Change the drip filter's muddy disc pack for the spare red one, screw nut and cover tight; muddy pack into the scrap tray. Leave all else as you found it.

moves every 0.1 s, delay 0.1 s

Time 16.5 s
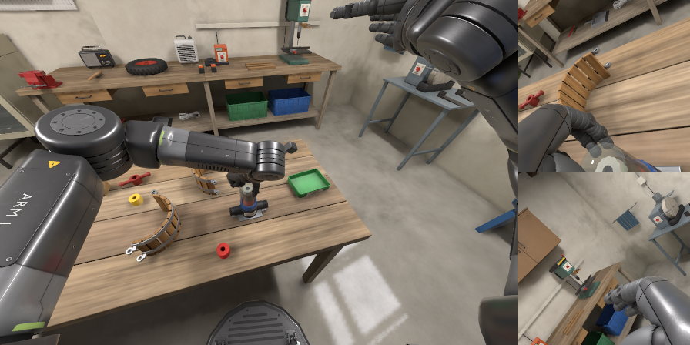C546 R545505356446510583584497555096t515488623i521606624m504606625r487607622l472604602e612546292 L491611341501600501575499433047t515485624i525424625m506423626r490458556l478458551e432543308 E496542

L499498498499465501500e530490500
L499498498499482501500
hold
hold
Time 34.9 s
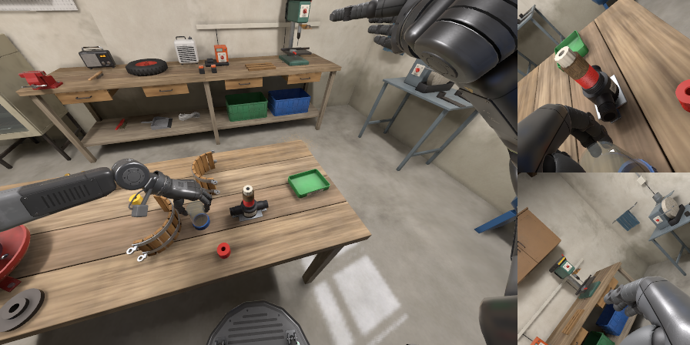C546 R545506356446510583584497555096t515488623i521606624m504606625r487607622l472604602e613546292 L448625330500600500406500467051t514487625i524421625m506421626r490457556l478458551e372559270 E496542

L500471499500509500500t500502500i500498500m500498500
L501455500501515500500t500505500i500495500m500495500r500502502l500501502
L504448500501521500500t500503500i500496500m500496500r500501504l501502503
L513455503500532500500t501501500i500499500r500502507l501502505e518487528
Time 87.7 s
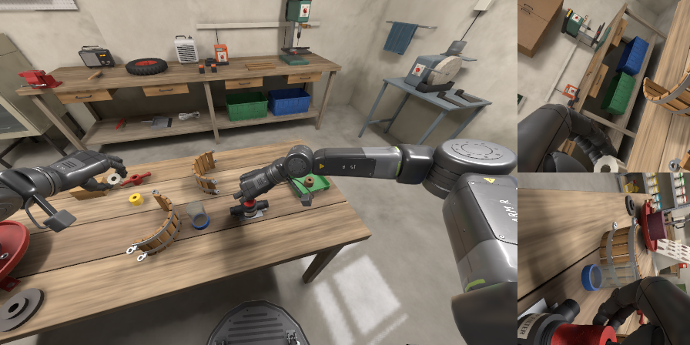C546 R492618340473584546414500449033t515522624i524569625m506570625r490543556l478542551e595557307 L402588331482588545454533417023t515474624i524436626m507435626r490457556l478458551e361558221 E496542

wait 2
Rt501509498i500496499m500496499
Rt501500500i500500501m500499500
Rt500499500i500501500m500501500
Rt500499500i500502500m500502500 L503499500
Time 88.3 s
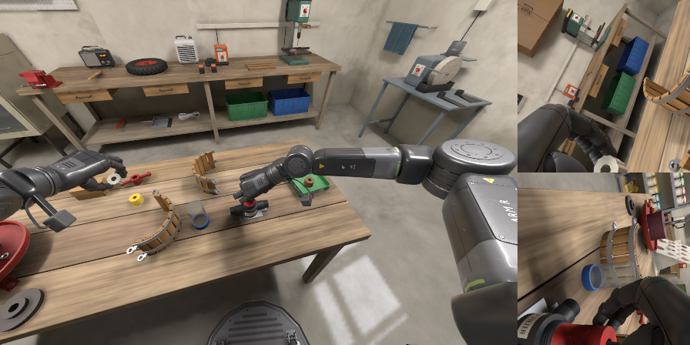C546 R492618340473584546414500449034t515521624i524570625m506570625r490543556l478542551e595557307 L402588331482588545455533417023t515474624i524436626m507435626r490457556l478458551e361558221 E496542

Rt500499500m500503500 L512501501499495497500
R501498499t500498500i500503500m500503500 L524502503498488493500
R502490499t500494500i500507500m500507500r500498503l501498502 L537503505498481489500
R503481498r500497504l500499502 L546503507498477487500
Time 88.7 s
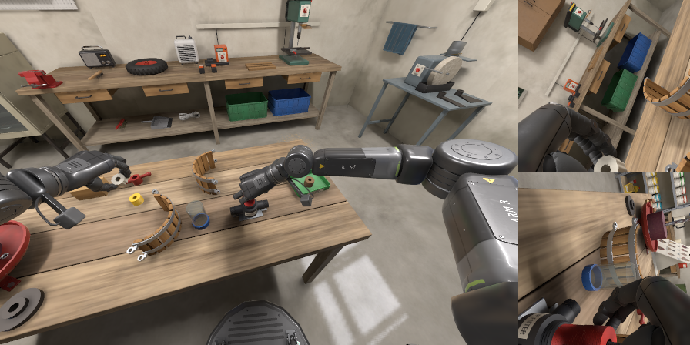C546 R492618340473584546414500449040t515519624i524573625m506574625r490543556l478542551e595557307 L407589331483589542464534413023t515474624i524436626m507435626r490457556l478458551e361554228 E496542

R506470498r500500505l501498506 L554505507497473486500t502482495i498510497m499507497e509469575
R510459498500501500500t500499500r500500503l500500504 L560505508497468484500t503480494i498511497m499508497e524466595
R520455503500503499500r500500502l500499502 L566506509496465483500t503479494i498512497
R534462513500505498500r500500502l500500502 L566506510496464484500
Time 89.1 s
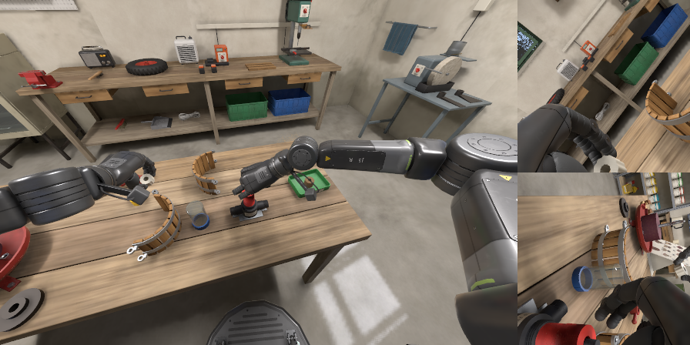C546 R494606339473584547414501450050t515514624i524579625m506579625r490541561l478540556e599550304 L427592333487594532504533406023t515473624i524436626m506435625r490457556l478458551e369541260 E496542

R547472522500507497500r500500502 L567507510494463486500i498512496e574477601
R555482529500508497500r500500502 L567507509494462487500m500509497e583484587
R558486532500509496500r500500502l501500501 L569506509493461488500e592481572
R559489532501509496500r500500502l501500501 L569507508493462490500e596478554
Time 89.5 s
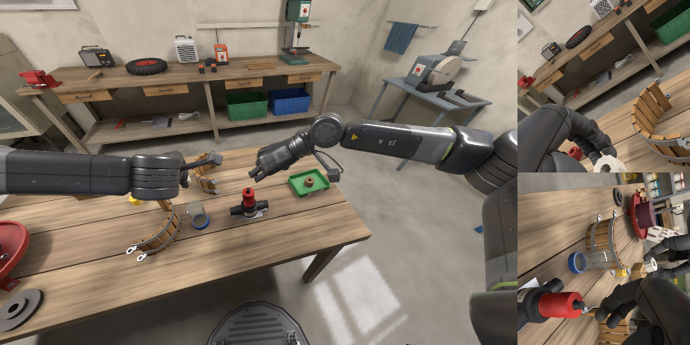C546 R511596348481585549409504458050t515514624i524579625m506579625r490541564l478540558e608548296 L452594337492598520553521418022t515473624i524436626m506436625r490457556l478458551e398534293 E496542

R559489533501509496500 L569507508492461491500e600474539
R558489532501509496500r500499501l500499501 L567506508492461492500e594486527
R558490533501509496500r500499501 L564509507492463493500e581513522
R557489532502509496500 L554514506493469494500e564529516
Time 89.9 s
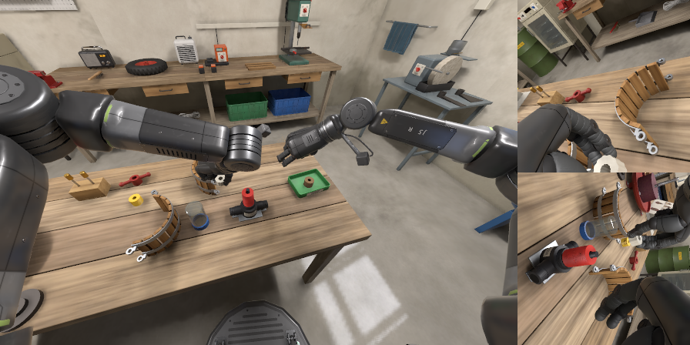C546 R534593360491586551405508469050t515514624i524579625m506579625r490541566l479539559e614547290 L477598339497600507588506453022t515473624i524436626m506436626r490457556l478458551e432530305 E496542

R557489533502509496500 L539519504494477496500e545538512
R555490531502509496500 L520522503497487498500e526536508
R548490528502508497500 L506518500e508530505
R538491521502506497500 L500511499
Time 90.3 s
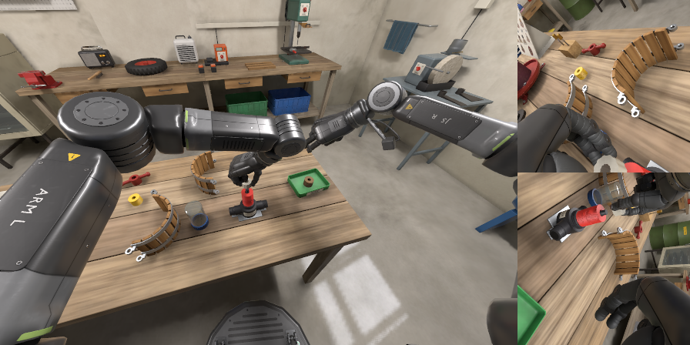C546 R556589372500585553403513480050t515514624i524579625m506579625r490540566l478539560e615546287 L491605340499600499597501478022t515473624i524436626m506436626r490457556l478458551e444543309 E496542

R525494514502504498500 L499503499501500499500
R512496506 L499499499t501479494m500508497
R504498502
hold
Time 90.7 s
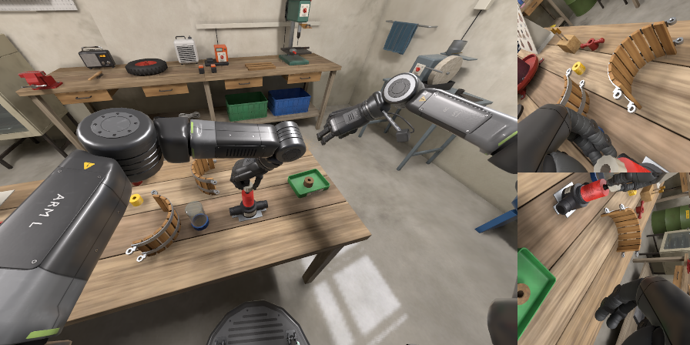C546 R565588377504584555402515484050t515514624i524579625m506579625r490540566l478539560e616547287 L491607341500600500598500478022t515473624i524436626m506436626r490457556l478458551e444545309 E496542

R499499499
hold
hold
R498498498
R497498498 L497499499
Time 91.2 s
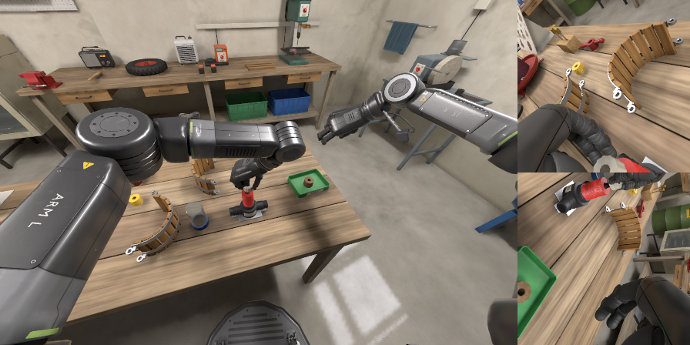C546 R565588377504584555402515484050t515514624i524579625m506579625r490540566l478539560e616547287 L491607341500600500598500478022t514473624i524436626m506435626r490457556l478458551e444545309 E496542

hold
hold
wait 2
L499502498
L499506498
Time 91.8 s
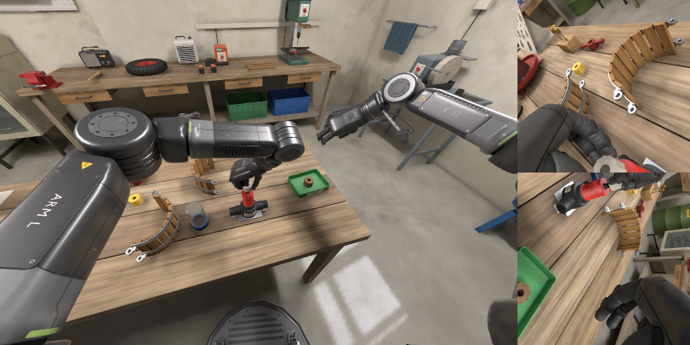C546 R565588377504584555402515485050t515514624i524579625m506579625r490540566l478539560e616546287 L490607341500600500598500478022t514473624i524436626m506435626r490457556l478458551e443544309 E496542

L499509499
L499509500t503479493
hold
hold
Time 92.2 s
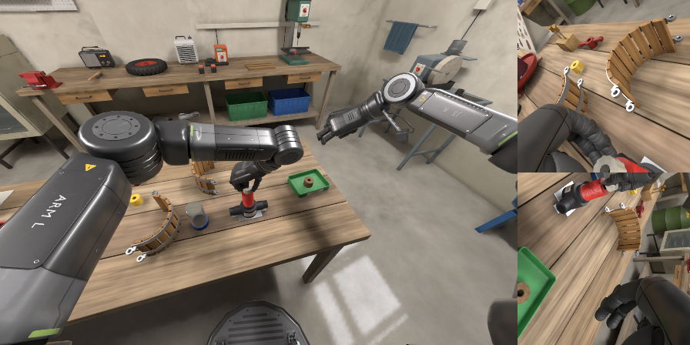C546 R565588377504584555402515485050t515514624i524579625m506579625r490540566l478539560e616546287 L490610341500600500598500478022t514473624i524436626m506435626r490457556l478458551e443547309 E496542

hold
L500499498500514500500e497484498
L500499498500530500500
L499499498500548500500e476477496
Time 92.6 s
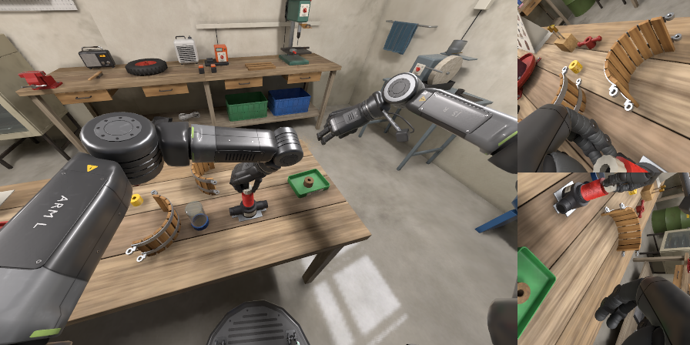C546 R565588377504584555402515484050t515514624i524579625m506579625r490540566l478539560e616546287 L490611341500600500595500468022t515472624i524435626m506435626r490457556l478458551e442542309 E496542

L499499499500559500500
L499499499500566500500
L499499499500568499500
L499499499500568499500
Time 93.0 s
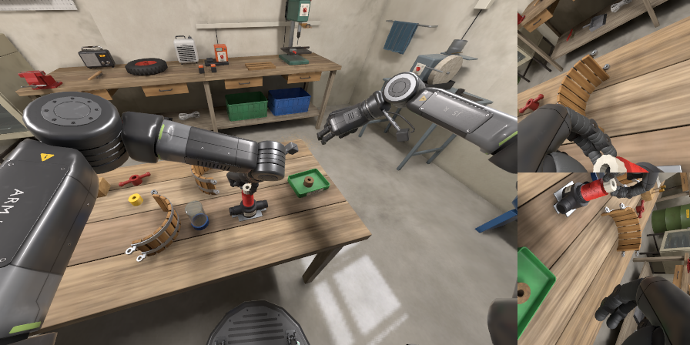C546 R565587377504584555402515484050t515514624i524579625m506579625r490540566l478539560e616546288 L490611341500600500547500412022t515472624i524435626m506435626r490457556l478458551e425537306 E496542

L499499498500567500500e445500482
L499499498500562500500
L500499498500556500500e463497483
L499499498500550499500t502481494i498513496m500510496
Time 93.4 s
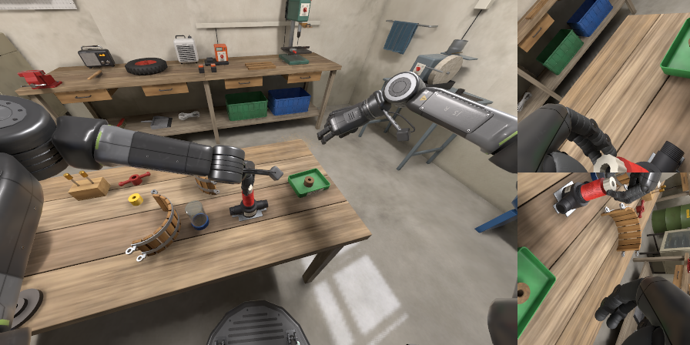C546 R565587377504584555402515484050t515514624i524579625m506579625r490540566l478539560e616546287 L491610340499600500474500403022t515472624i524435626m506435626r490457556l478458551e410537301 E496542

L499499498500543499500
L499500499499538499500
L500499499499535500500
L500499499500535500500e494521501
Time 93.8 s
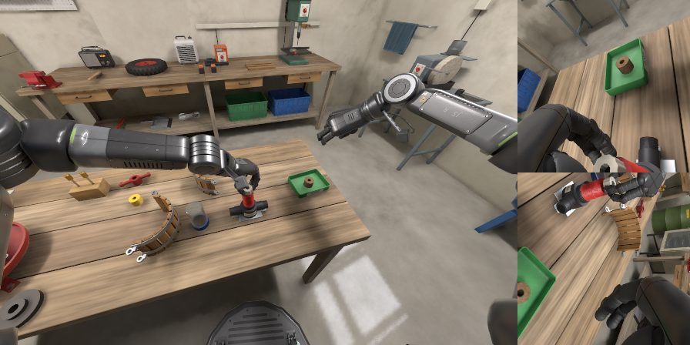C546 R565588377504584555402515484050t515514624i524579625m506579625r490540566l478539560e616547287 L491611340500600500425500434022t515472624i524435626m506435626r490457556l478458551e403537297 E496542

L500499499500536499500t501483495i498512497m500508497e495542504
L499499499500538499500t501486497i499509498m500506498e498551505
L499499499500540500500
L499499499500546501500i499509497
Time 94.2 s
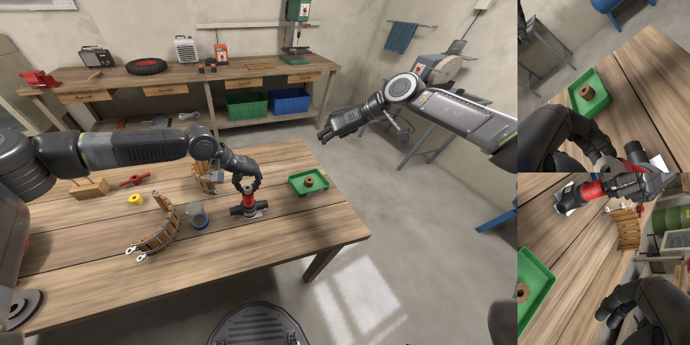C546 R565587377504584555402515485050t515514624i524579625m506579625r490540566l478539560e616546287 L491611340500600500403500475023t515473624i524436626m506435625r490457556l478458551e401549298 E496542

L499499499500553500500t501486496
L499500499500560500500e546516520
L499500499500565500500
L499499499501568500500t501484495m500507497e567500520
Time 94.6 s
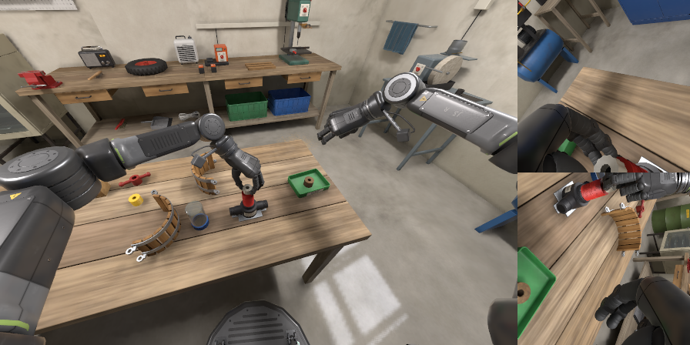C546 R565588377504584555402515485050t515514624i524579625m506579625r490540566l478539560e616546287 L491611340500600500412500548023t515473624i524436626m506435626r490457556l478458551e417559305 E496542

L499499498501569500500t501483495i498511497m500508497
L499499499501569500500t501480494
L499499499501570501500t501479494i498512497m500509497e567490505
L499499499501564501500m500508497e555483502
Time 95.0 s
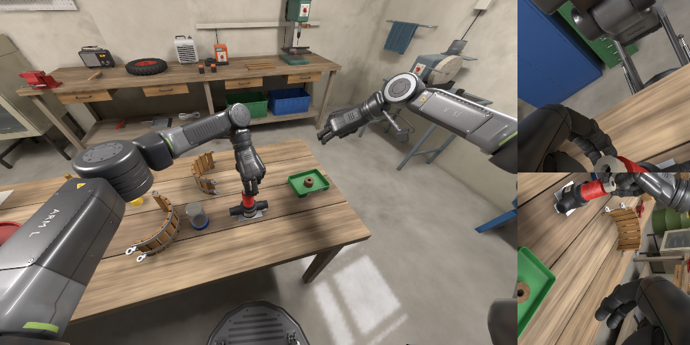C546 R565588377504584555402515485050t515514624i524579625m506579625r490540566l478539560e616546287 L491611340501600500470500595022t515473624i524436626m506436625r490457556l478458551e435559309 E496542

L499499499501554502500i498512496e541477499
L499499499501537501500
L499499499501520501500
hold
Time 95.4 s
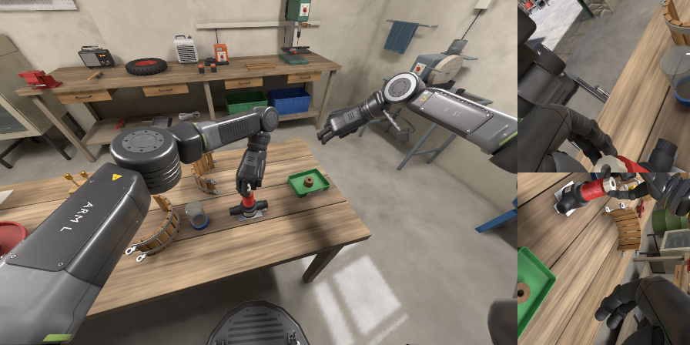C546 R565587377504584555402515485050t515514624i524579625m506579625r490540566l478539560e616546287 L490611340501600499539501592022t516473624i525436626m506436625r490457556l478458551e451552309 E496542

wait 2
Lt500485496i498508498m500506498
Lt500496499i499502499m500502499
Lt500501500i500499500m500499500
L499499499501498501500t500501500i500499500m500499500
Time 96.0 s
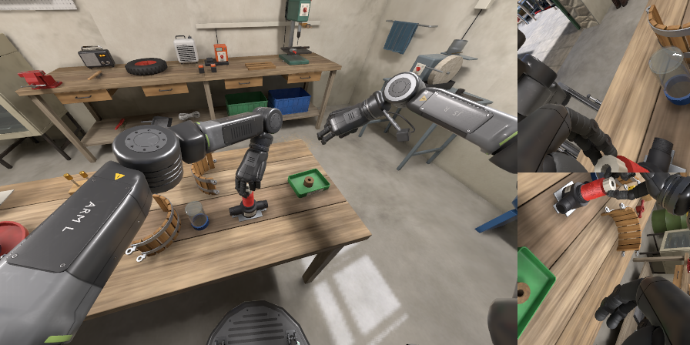C546 R565587377504584555402515484050t515514624i524579625m506579625r490540566l478539560e616546287 L491611340501600499544501590025t516475624i524435626m506435626r490457556l478458551e451552309 E496542

L499499499501486501500t500502500i500498500m500498500
L499499499501471500500t500502500i500498500m500497500
L498499500501453500500t499505500i500493500m500494500r500501502l500501501
L497499500501441500500t499504500r500502504l500501503e457505501
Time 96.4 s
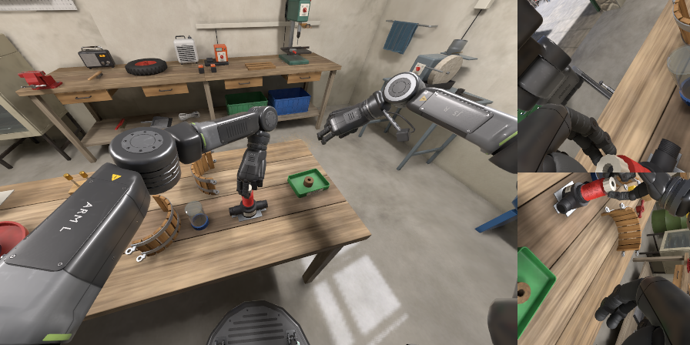C546 R565587377504584555402515484050t515514624i524579625m506579625r490540566l478539560e615546287 L491611340500600500514500599031t516478624i525431626m506431626r490457556l478459551e446554309 E496542

L497499499500434500500t499501500i499496500r500501503l500501503
L498499499500432500500t500499500r500501506l501501505
L499499499500431499500i499501500r500501505
L499498499500432499500r500501505l500500503e431496481
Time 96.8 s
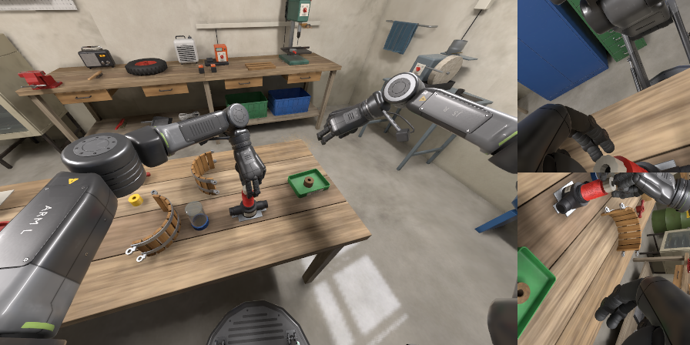C546 R565588377504584555402515484050t515514624i524579625m506579625r490540566l478539560e616546287 L491611340499600500434499575036t515479624i524427626m506428626r490459563l479460556e424556307 E496542

L499498498501433499500r500500502l500500502
L499498498501436499500r500500502l500500502e450478479
L500498498501445499500
L500498499500454499500
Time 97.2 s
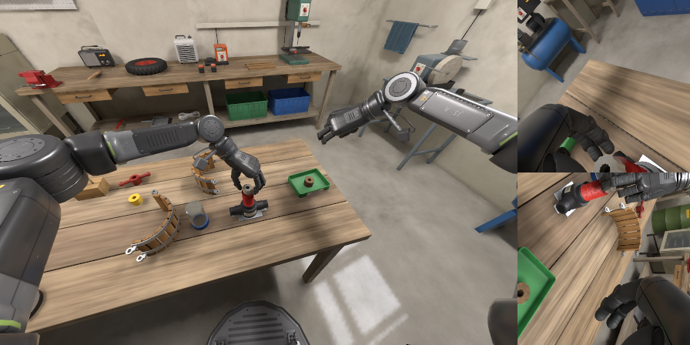C546 R565587377504584555402515484050t515514624i524579625m506579625r490540566l478539560e616546287 L491611340499600500400499503035t515479624i523428626m506428626r490460566l478460559e405549300 E496542

L500499499500461499500l501501501e491468491
L499499499500463499500
L499499498501465499500
L499499497500467500500e509469497
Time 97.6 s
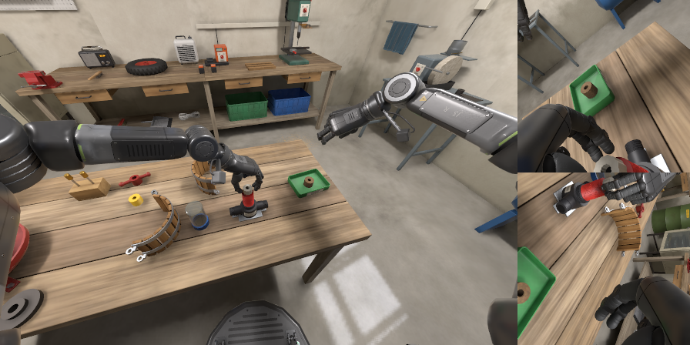C546 R565588377504584555402515484050t515514624i524579625m506579625r490540566l478539560e616546287 L491611341500600500410500456035t515479624i523428626m506428626r490460566l479461560e403536297 E496542

L499499498500468500500e505490500
L499499499499467500500e499514504
L499499500500460500500e497534507
L499498500500450500500
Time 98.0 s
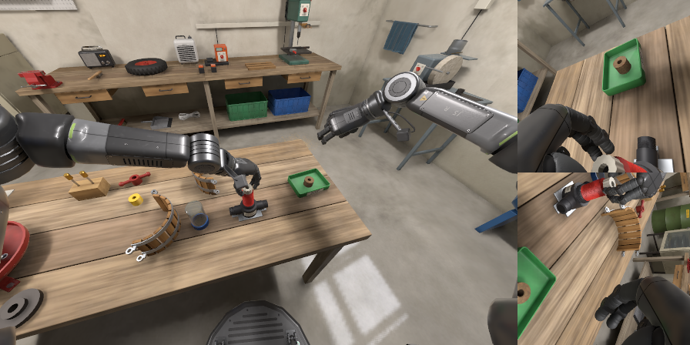C546 R565588377504584555402515485050t515514624i524579625m506579625r490540566l478539560e616546288 L491611340499600499438499422035t515479624i523428626m506428626r490460566l479461560e403538298 E496542

L499499500501441500500
L501498500501435500500
L501498500501432500500e556506522
L500499499500432500500e561503519
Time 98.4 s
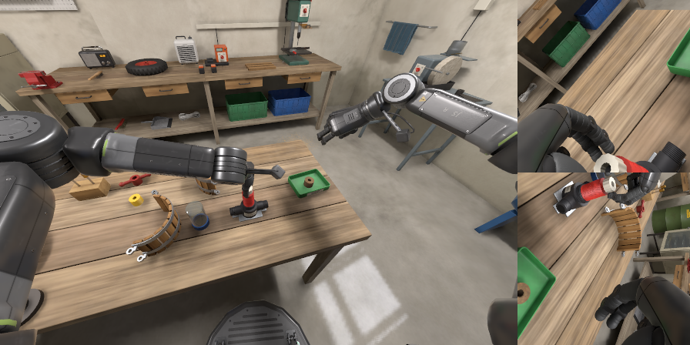C546 R565588377504584555402515485050t515514624i524579625m506579625r490540566l478539560e616547288 L491611341501600500501499400035t515479624i523428626m506428626r490460566l479461560e412543303 E496542

L499499499500431500500e561503515
L498499498500432501500e557503510
L499499498499436501500e554500506
L499498498499445501500e542498502
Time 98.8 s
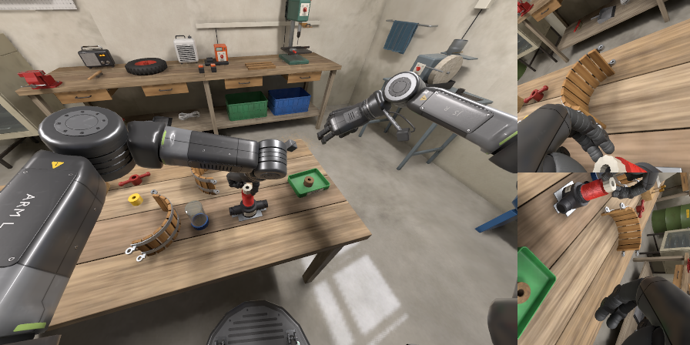C546 R565587377504583555402515485050t515514624i524579625m506579625r490540566l478539560e616546287 L490611340501600500583500445035t515479624i523428626m506428626r490460566l479461560e437544309 E496542

L499499498500460501500
L499499498500479500500
hold
hold
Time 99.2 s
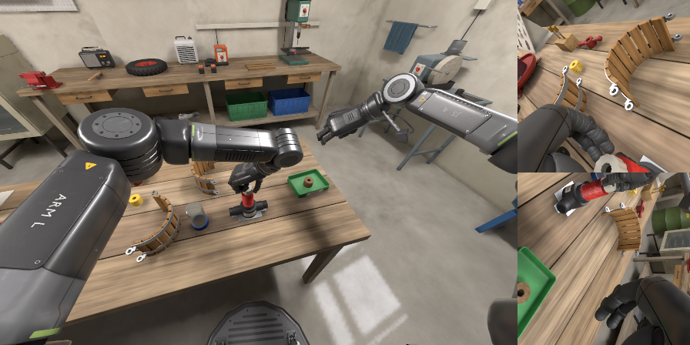C546 R565588377504584555402515485050t515514624i524579625m506579625r490540566l478539560e616546287 L490611340500600500598500478035t515479624i523428626m506428626r490460566l479461560e444545309 E496542

hold
Lt500497500i500505500m500503500
Lt500495500i500507500m500506500
Lt500495500i500507499
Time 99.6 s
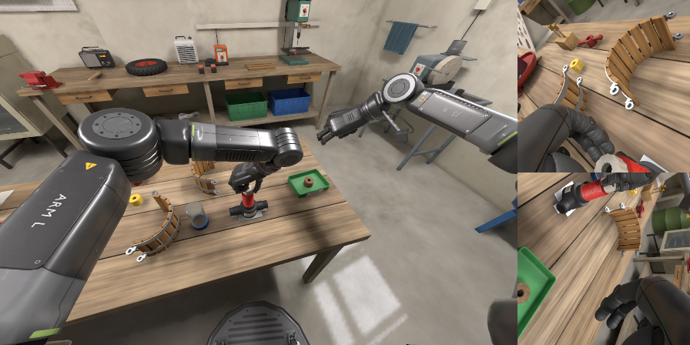C546 R565588377504584555402515484050t515514624i524579625m506579625r490540566l478539560e616546288 L490611340500600500598500478030t515476624i523432626m506431626r490460566l479461560e444545309 E496542

Lt500495500i500503499m500506500
Lt499500500i500503499m500501499
Lt500493498i500506498m500504498r500500499l500500499
Lt501485496i499510498m500507497r500500497l500500497
Lt502480494i498512497m500509497
L500498499500502500500r500500497l501500497
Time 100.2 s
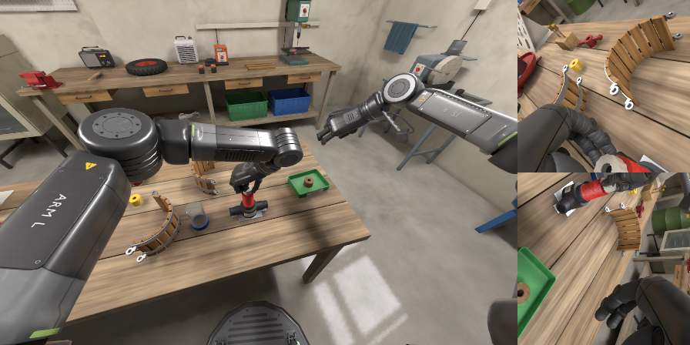C546 R565588377504584555402515484050t515514624i524579625m506579625r490540566l478539560e616546287 L490611340500600500598500478024t515473624i524434626m506435625r490460564l479461557e444545309 E496542

L500498500500514500500i498512496m500509496r500500497l501499497e498489499
L499498500500529500500r500500497
L499498500500547500500r500500497l500500498e476479496
L499498500500559500500i499512497r500500497l500500498
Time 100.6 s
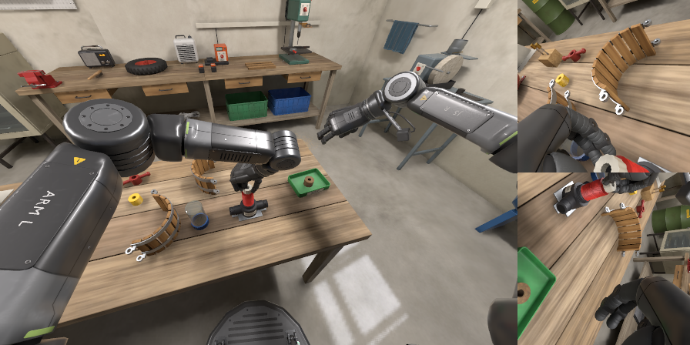C546 R565587377504584555402515485050t515514624i524579625m506579625r490540566l478539560e616546287 L490610340500600500590500456023t515473624i524434625m506435625r490460561l479460555e442541308 E496542

L499498500501567499500
L500498500501568499500
L500498499500569499500t503481494m499509497r499499498l500499499
L500498499500567500500e446498482
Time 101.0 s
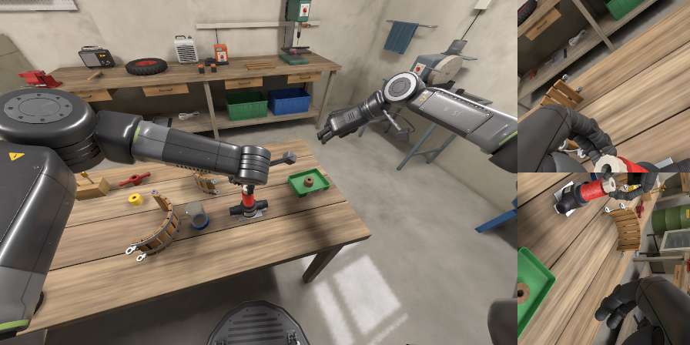C546 R565587377504584555402515484050t515514624i524579625m506579625r490540566l478539560e616546288 L490611341500600500526500403023t515473624i524435626m506435625r491460558l479460553e425536306 E496542

L500498498500561500500
L500498498501556500500t503480494m500508497r500499499l500499499
Re500500500 L500499498500550499500e475498487
L500499498500544499500
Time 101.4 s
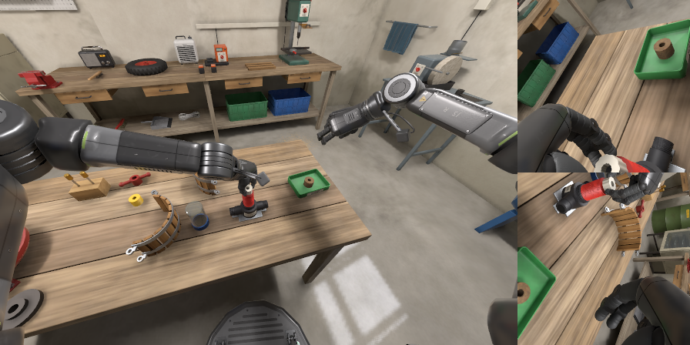C546 R565588377504584555402515484050t515514624i524579625m506579625r490540566l478539560e616546287 L491611341499600500444499417023t516473624i524435626m505436625r490459557l478459551e405536298 E496542

L500499498500538499500i498512496r500498499
L500498498501535499500
L501498498501535499500e492526501
L500498498500536500500e493546504
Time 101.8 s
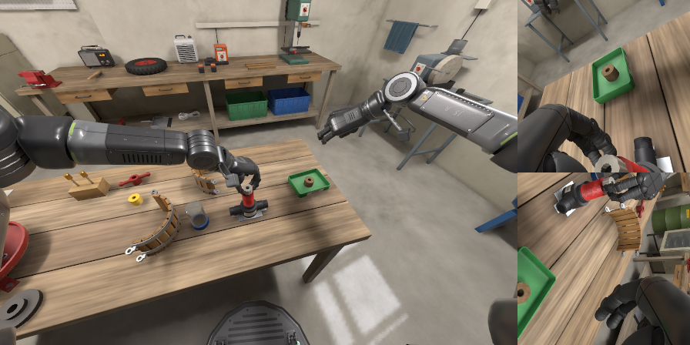C546 R565587377504584555402515485050t515514624i524579625m506579625r490540566l478539560e616546287 L491611340500600500415500447023t516473624i524435626m505436625r490457556l478459551e403536297 E496542

L500498498500538500500
L499498498500540500500
L500498498500545500500
L499499498500553500500t500481494
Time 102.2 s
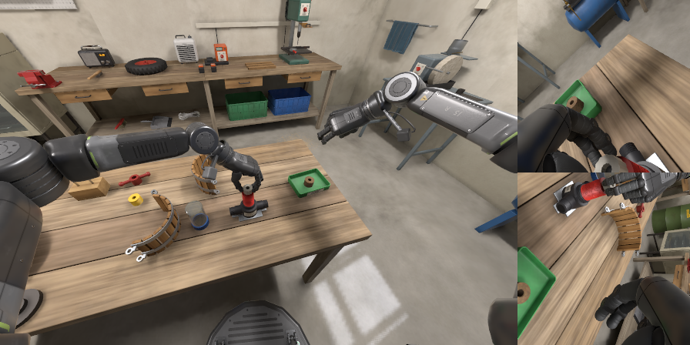C546 R565587377504584555402515484050t515514624i524579625m506579625r490540566l478539560e616546287 L491611341500600500400500500023t517473624i524435626m505436625r490457556l478459551e403554299 E496542

L499499498500560500500e545518520
L499499498500565500500
L499498498501568500500
L499499498500568500500e571497516
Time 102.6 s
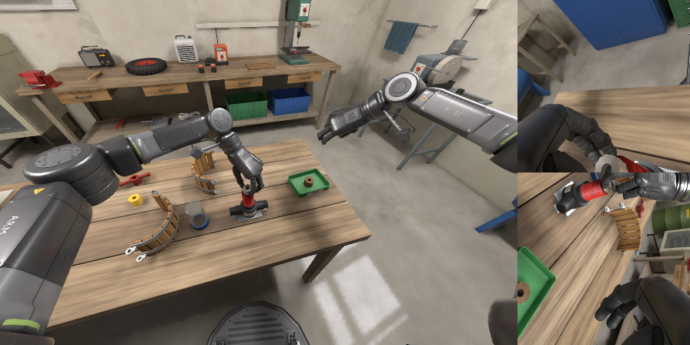C546 R565587377504584555402515485050t515514624i524579625m506579625r490540566l478539560e616546287 L491611341500600500423500564023t516473624i524435625m505436625r490457556l478459551e416559305 E496542

L499498498500568500500
L499498499501569501500
L498498498501565501500e554487501
L498498499501556501500e541480499
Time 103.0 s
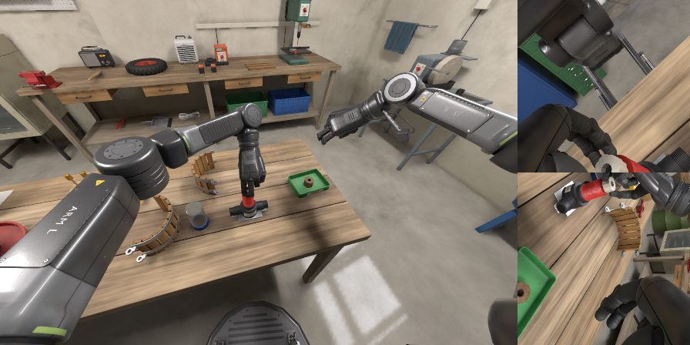C546 R565588377504584555402515485050t515514624i524579625m506579625r490540566l478539560e616546287 L491611340501600500500500600023t516473624i525435625m506436625r490457556l478459551e441558309 E496542

L498498499501540501500e527478499
L498498499501521501500
hold
hold
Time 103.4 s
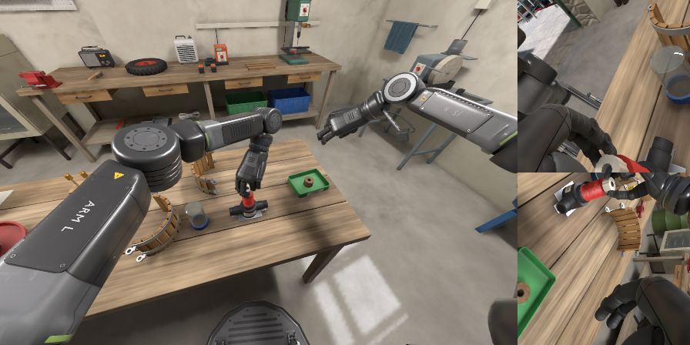C546 R565587377504584555402515484050t515514624i524579625m506579625r490540566l478539560e616546287 L491611340501600500544500590023t516473624i525435625m506436625r490457556l478459551e451551309 E496542

hold
hold
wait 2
L498497500
hold
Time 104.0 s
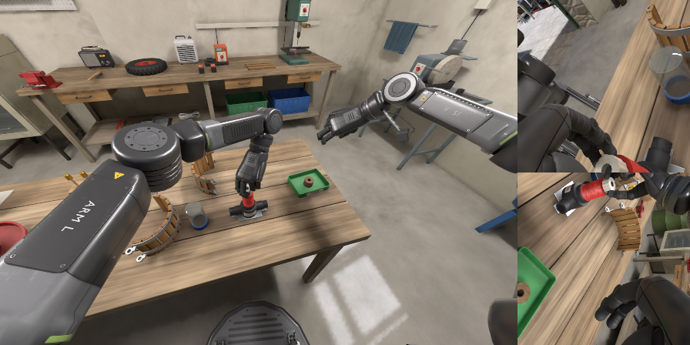C546 R565587377504584555402515484050t515514624i524579625m506579625r490540566l478539560e616546287 L491611340500600500544500590023t516473624i524435625m506436625r490457556l478459551e451551309 E496542

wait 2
Lt500490498i499506499m500504499
Lt501500500i500500501m500501500
Lt500501500i500499500m500499500
L498498499500498500500t500501499i500499499m500499499
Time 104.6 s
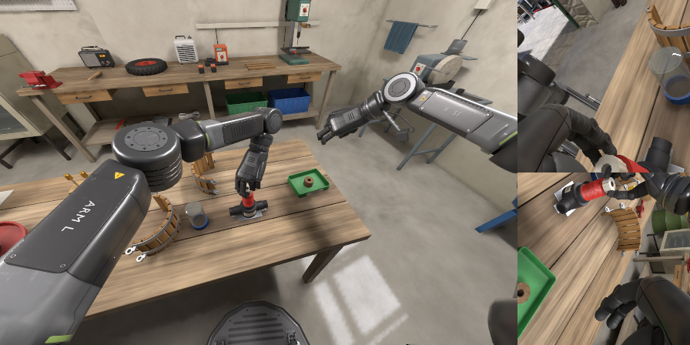C546 R565587377504584555402515485050t515514624i524579625m506579625r490540566l478539560e616546287 L490611341500600500544500590024t515474624i525434626m505435626r490457556l478459551e451551309 E496542

L498499499500486500500t500502500i500498499m500498499
L499499499500471500500t500502500i500497500m500498500e488511501
L499499499501453500500t500504500i500495500m500495500r500502504l500500502
L498499499500441500500t500502500i499497500r500501504l500501503e458507501
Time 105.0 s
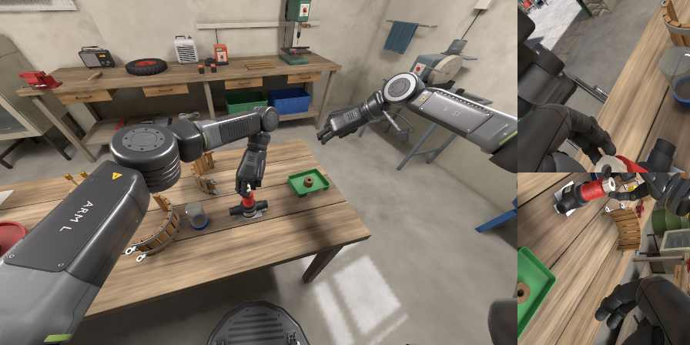C546 R565588377504584555402515484050t515514624i524579625m506579625r490540566l478539560e615546287 L490611341500600500522500597030t515476624i525431626m505432625r490457556l478459551e446554309 E496542

L498499498500434500500m501497500r500502507l501502506
L499499498500432499500
L499499498500431499500r500500503l500500503
L499498499500432499500r500500502l500500502e433497482
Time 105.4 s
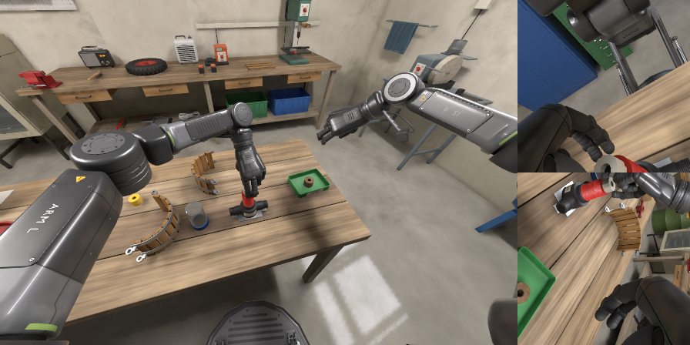C546 R565588377504584555402515484050t515514624i524579625m506579625r490540566l478539560e616546287 L490611341499600501442499582035t515478624i524428625m506428625r490459563l479461557e423555307 E496542

L499498498500434499500r500500502l500500502
L500498498501436499500e449479478
L500499498501444498500r500500502
L500498498501454498500
